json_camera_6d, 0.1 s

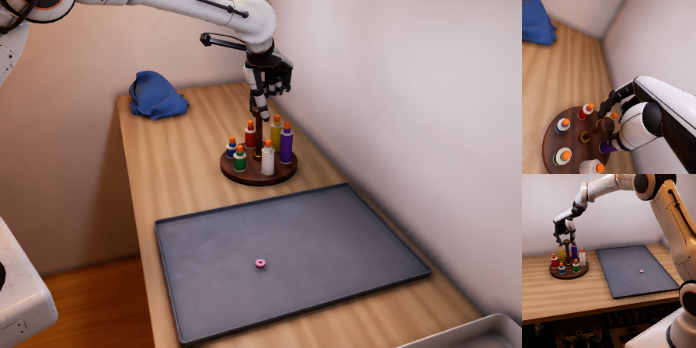R -5 -169 1089, -1 85 52, 25 -50 83, 7, tips -2 46 176, 43 86 178, 10 63 99, -14 59 88, -31 58 79. Base. Camera 603, 1 -85 -53
{"arm": {"position": [-0.005, -0.169, 1.089], "rotation": [-0.968, -0.138, 0.208, 0.250, -0.505, 0.826], "gripper": 0.007, "thumb": [-0.002, 0.046, 0.176], "index": [0.043, 0.086, 0.178], "middle": [0.010, 0.063, 0.099], "ring": [-0.014, 0.059, 0.088], "little": [-0.031, 0.058, 0.079]}, "base": [0.000, 0.000, 0.000]}

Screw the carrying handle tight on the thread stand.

{"arm": {"position": [-0.005, -0.169, 1.089], "rotation": [-0.968, -0.138, 0.209, 0.250, -0.505, 0.826], "gripper": 0.000, "thumb": [0.007, 0.057, 0.176], "index": [0.037, 0.076, 0.175], "middle": [0.010, 0.063, 0.098], "ring": [-0.014, 0.059, 0.088], "little": [-0.031, 0.058, 0.078]}, "base": [0.000, 0.000, 0.000]}
